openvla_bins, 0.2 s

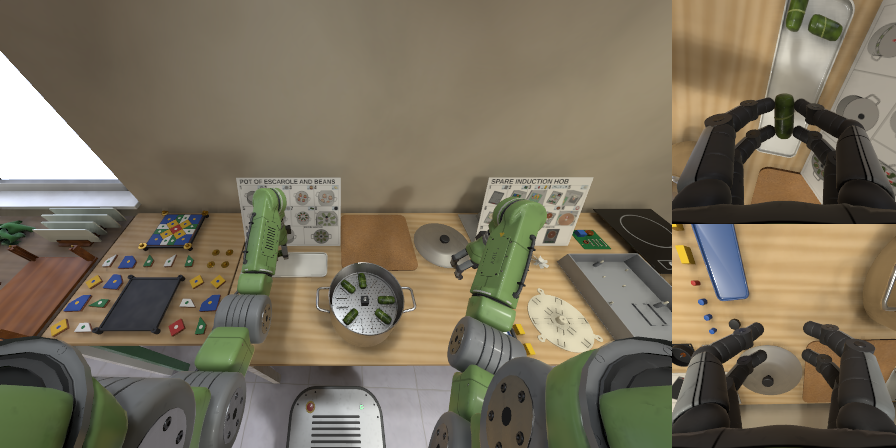R 412 146 698, 0 65 76, -100 0 0, 43, tips 18 -30 146, 18 30 146, -18 30 146, -18 -30 146. L -205 103 826, -7 66 75, -25 -74 63, 20, tips 18 18 146, 18 -18 146, -18 -18 146, -18 19 146. Base. Head 0 49. Camera 827, 0 -65 -76

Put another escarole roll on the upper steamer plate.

128 128 128 128 128 128 88 128 128 128 128 128 128 128 128 128 128 128 128 154 133 104 128 132 133 11 128 128 128 128 128 128 128 128 128 128 128 128 128 128 128 128 128
